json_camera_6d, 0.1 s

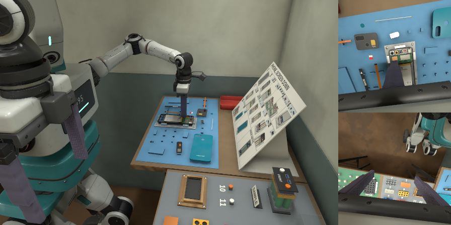R -184 114 387, 3 87 49, 14 -49 86, 128. L 70 9 1073, 3 87 49, -18 49 -85, 0. Base. Camera 568, -3 -87 -49
{"right": {"position": [-0.184, 0.114, 0.387], "rotation": [-0.989, -0.042, 0.141, 0.144, -0.489, 0.860], "gripper": 0.128}, "left": {"position": [0.070, 0.009, 1.073], "rotation": [0.983, 0.059, -0.172, -0.178, 0.489, -0.854], "gripper": 0.000}, "base": [0.000, 0.000, 0.000]}

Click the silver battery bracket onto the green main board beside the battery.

{"right": {"position": [-0.183, 0.113, 0.388], "rotation": [-0.989, -0.043, 0.140, 0.144, -0.489, 0.860], "gripper": 0.128}, "left": {"position": [0.070, 0.004, 1.072], "rotation": [0.983, 0.059, -0.172, -0.178, 0.489, -0.854], "gripper": 0.031}, "base": [0.000, 0.000, 0.000]}
